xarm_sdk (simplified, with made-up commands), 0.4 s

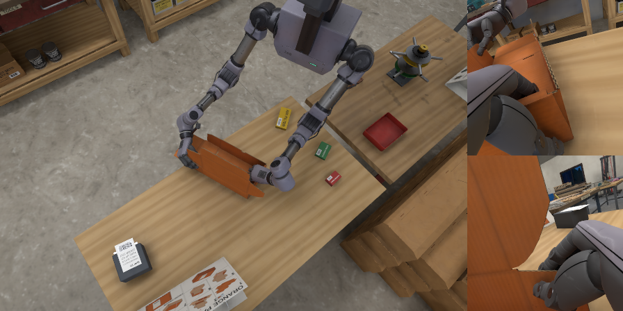R 649 -203 863, 26 82 -51, 95 -14 26, 0, tips 15 40 123, 21 52 126, 5 50 125, -11 48 122, -28 46 108. L 512 67 820, -24 -9 -97, -9 99 -7, 28, tips 16 -24 126, 22 -67 125, 5 -67 126, -12 -65 122, -32 -67 110. Base. Camera 1096 181 2190, -40 -18 -90, -50 87 5
right.set_servo_cartesian([649.2, -203.4, 862.8, 152.6, -55.0, 104.9])
right.set_gripper_position(0)
right.move_thumb(15.4, 39.7, 123.2)
right.move_index(20.8, 52.1, 125.7)
right.move_middle(5.0, 50.1, 125.1)
right.move_ring(-10.8, 47.7, 121.6)
right.move_little(-27.9, 46.1, 108.5)
left.set_servo_cartesian([512.3, 66.6, 819.8, -175.9, -14.2, -175.9])
left.set_gripper_position(250)
left.move_thumb(16.3, -24.1, 126.1)
left.move_index(22.3, -67.4, 125.3)
left.move_middle(5.0, -67.5, 125.5)
left.move_ring(-12.4, -65.5, 121.6)
left.move_little(-32.3, -67.4, 110.2)
base.move(0.0, 0.0, 0.0)

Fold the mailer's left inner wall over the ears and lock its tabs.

right.set_servo_cartesian([644.4, -206.0, 857.5, 153.3, -54.8, 104.3])
right.move_thumb(16.7, 72.1, 106.0)
right.move_index(17.9, 20.1, 105.9)
right.move_middle(5.0, 45.2, 122.8)
right.move_ring(-10.7, 44.8, 120.3)
right.move_little(-23.9, 45.1, 107.3)
left.set_servo_cartesian([501.9, 66.8, 805.1, -174.0, -18.0, -174.7])
left.set_gripper_position(416)
left.move_thumb(15.0, -16.2, 124.8)
left.move_index(23.7, -76.9, 125.4)
left.move_middle(5.0, -77.3, 125.9)
left.move_ring(-13.4, -78.5, 121.6)
left.move_little(-34.2, -77.8, 109.3)
base.move(0.1, -0.1, 0.0)
